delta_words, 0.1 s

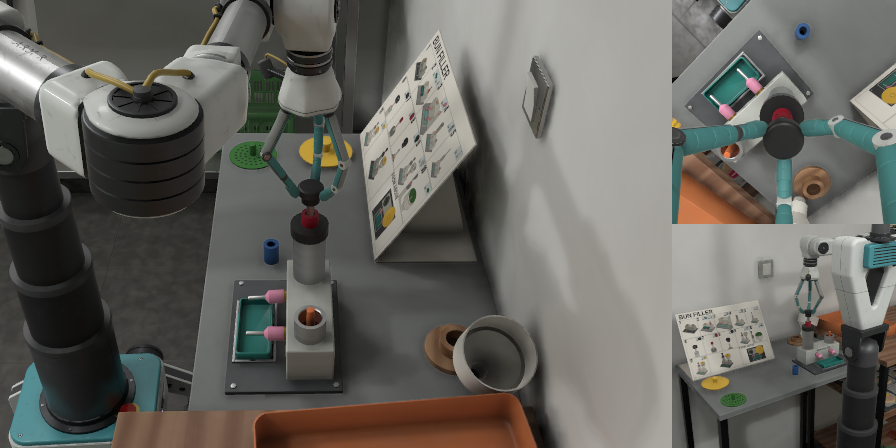R -14 685 898, 3 100 1, 94 -3 35, 33, tips 0 -24 197, 20 12 198, -19 11 198. Camera 897, 2 64 77, 100 -3 0

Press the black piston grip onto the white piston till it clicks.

R down 1 tipaway 0 open 2t500500500i501501500m499501500
